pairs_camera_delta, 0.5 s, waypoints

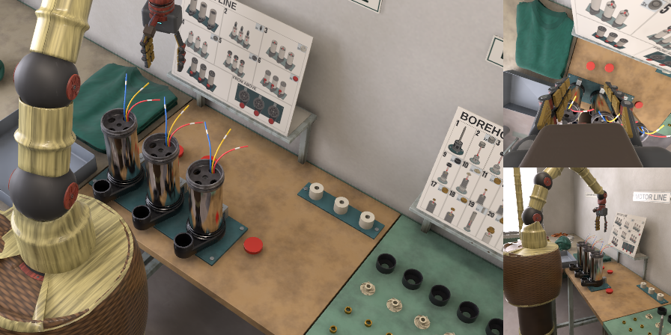R -231 -284 1924, -5 64 77, 96 23 -13, 74. Base. Camera 1594, 4 -68 -73

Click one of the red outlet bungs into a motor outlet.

position x=+44 y=+43 z=+87 rotation rx=+2.7 ry=-8.0 rz=-8.9
